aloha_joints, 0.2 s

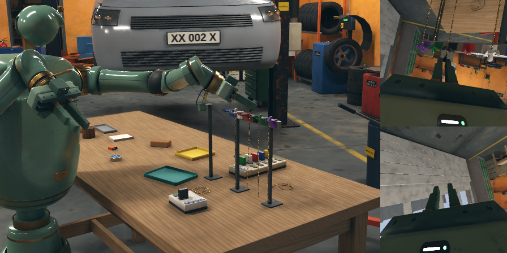R joints 66 57 -27 130 92 -130 100, 514 -334 356, 80 -16 -57, 21 98 1, 20. L joints 94 17 -71 64 56 -103 102, 741 209 316, 74 41 -53, -49 87 -1, 7. Torso joints 335. Base. Camera 1199 -1178 595, -42 88 -23, 90 43 -2
[1.640, 0.291, -1.241, 1.125, 0.984, -1.802, 1.787, 0.07, 1.154, 0.990, -0.472, 2.265, 1.601, -2.264, 1.747, 0.19, 0.335, 0.000, 0.000, 0.000]

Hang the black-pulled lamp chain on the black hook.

[1.601, 0.331, -1.302, 1.234, 0.822, -1.780, 1.882, 0.00, 1.154, 0.990, -0.472, 2.265, 1.601, -2.265, 1.747, 0.19, 0.335, 0.000, 0.000, 0.000]
